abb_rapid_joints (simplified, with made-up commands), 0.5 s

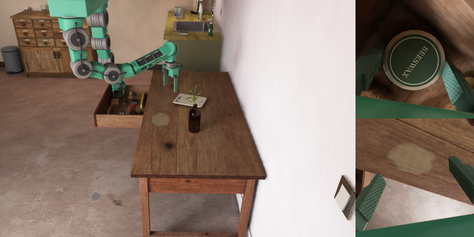R joints -26 2 54 54 127 140 -63, 476 0 965, 0 2 -100, 58 -81 -2, 104. L joints 86 5 10 42 153 47 27, -9 697 566, -15 31 -94, 90 43 0, 83. Torso joints 354. Base. Camera 524 -1804 1753, 0 87 -49, 100 1 1
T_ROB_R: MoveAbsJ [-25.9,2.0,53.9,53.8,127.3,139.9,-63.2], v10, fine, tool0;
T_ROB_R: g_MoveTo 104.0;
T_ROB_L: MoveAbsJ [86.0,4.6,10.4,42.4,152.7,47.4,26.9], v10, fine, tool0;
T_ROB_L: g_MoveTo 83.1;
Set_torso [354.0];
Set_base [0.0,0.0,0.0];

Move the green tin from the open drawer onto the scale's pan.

T_ROB_L: MoveAbsJ [86.1,-3.8,17.0,52.0,152.0,56.4,21.5], v80, fine, tool0;
T_ROB_L: g_MoveTo 74.2;
